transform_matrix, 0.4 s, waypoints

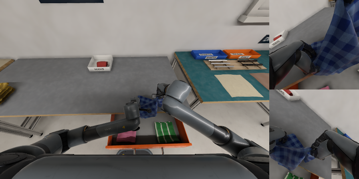R 439 -156 947, -1 -1 -100, 100 0 -1, 0, tips 16 38 123, 24 51 125, 6 51 124, -13 48 121. L 426 -26 819, 1 -15 -99, -100 -5 -1, 42, tips 17 -17 124, 26 -76 125, 6 -76 124, -15 -76 121. Base. Head 0 52. Camera 125 0 1420, 62 0 -79, 0 -100 0
right matrix: 0.005 1.000 -0.005 0.439 1.000 -0.005 -0.009 -0.156 -0.009 -0.005 -1.000 0.947; gripper: 0.000; thumb: 0.016 0.038 0.123; index: 0.024 0.051 0.125; middle: 0.006 0.051 0.124; ring: -0.013 0.048 0.121
left matrix: 0.044 -0.999 0.013 0.426 -0.987 -0.045 -0.151 -0.026 0.151 -0.006 -0.988 0.819; gripper: 0.042; thumb: 0.017 -0.017 0.124; index: 0.026 -0.076 0.125; middle: 0.006 -0.076 0.124; ring: -0.015 -0.076 0.121
base: 0.000 0.000 0.000
head: -0.002 0.908

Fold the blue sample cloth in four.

right matrix: 0.005 1.000 -0.006 0.440 1.000 -0.005 -0.009 -0.156 -0.009 -0.005 -1.000 0.947; thumb: 0.019 0.053 0.118; index: 0.023 0.041 0.121; middle: 0.006 0.046 0.122
left matrix: 0.044 -0.999 0.013 0.428 -0.991 -0.045 -0.125 -0.026 0.125 -0.007 -0.992 0.819; middle: 0.006 -0.077 0.124; ring: -0.016 -0.076 0.121
head: 0.000 0.908
